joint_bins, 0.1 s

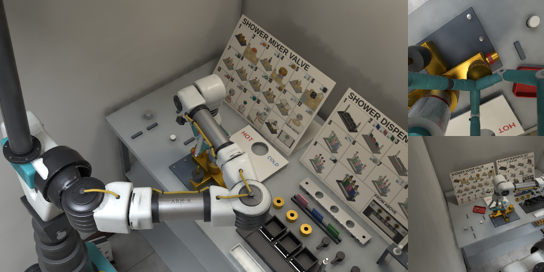R joints 98 46 -89 125 93 -92 52, 505 -131 61, 0 0 -100, 89 45 0, 0, tips 0 -5 165, 4 1 166, -4 1 166. Torso joints 287. Camera -201 -832 1417, 43 44 -79, 75 -66 4

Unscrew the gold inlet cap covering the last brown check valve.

128 125 128 129 128 128 131 23 128 128 128 128 128 128 128 128 128 128
